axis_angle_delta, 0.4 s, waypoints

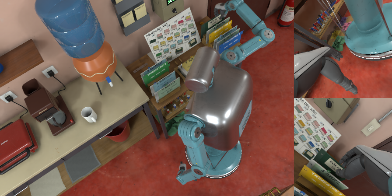R 309 -672 1006, 8 -4 -100, 89 -44 9, 21, tips 15 29 124, 21 66 127, 4 63 127. L 104 322 407, -8 12 -99, -57 81 14, 96, tips 15 12 123, 21 -106 124, 4 -106 125. Base. Camera -131 630 2327, 37 -33 -87, -85 -51 -17

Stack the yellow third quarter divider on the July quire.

right position: -1.8 0.0 -0.8; rotation: -0.44 -0.90 0.00 6.1; gripper: 2.0; thumb: 0.0 0.0 0.1; index: 0.0 0.0 0.0; middle: 0.0 -0.1 0.0
left position: 0.0 0.0 0.0; thumb: 0.0 0.0 0.0
base: 0.0 0.0 0.0
